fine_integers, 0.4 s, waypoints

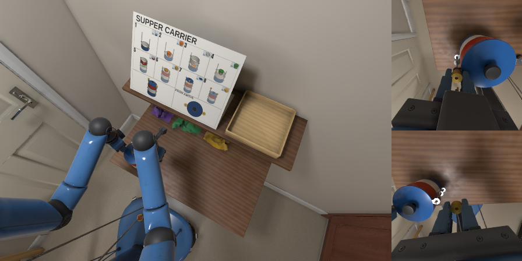R 418 61 218, 3 -1 -100, 14 -99 1, 23. L 388 248 178, 0 0 -100, -26 -97 0, 22. Base. Camera 293 -184 1037, 36 17 -92, 47 -88 2
41850,6109,21848,31242,2263,488,2279,38825,24805,17758,-31120,4082,65,2237,0,0,0

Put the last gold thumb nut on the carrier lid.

41116,10292,21670,31135,3725,66,1652,38809,24803,17754,-31105,4157,55,1567,1,16,1
